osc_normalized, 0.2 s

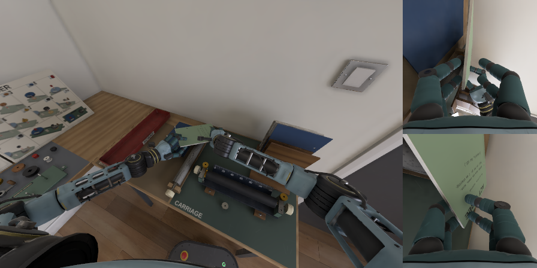R 605 23 63, 76 19 -62, 63 1 78, 0, tips 19 -15 134, 19 -1 123, -19 3 125, -19 -12 133. L 525 170 82, 80 -55 -23, 28 0 96, 30, tips 19 23 131, 19 -23 131, -19 -23 131, -19 23 131. Base. Camera 131 14 585, 67 11 -74, 16 -99 0

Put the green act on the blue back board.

[0.000, 0.000, 0.000, 0.000, 0.000, 0.000, 1.00, 0.000, 0.000, 0.000, 0.000, 0.000, 0.000, 0.000, 0.000, 0.000, 0.000, 0.000, 0.000, 0.009, -0.016, -0.001, -0.002, -0.029, -0.256, 0.47, 0.000, 0.000, 0.000, 0.000, 0.000, 0.000, 0.000, 0.000, 0.000, 0.000, 0.000, 0.000, 0.000, 0.000, 0.000]
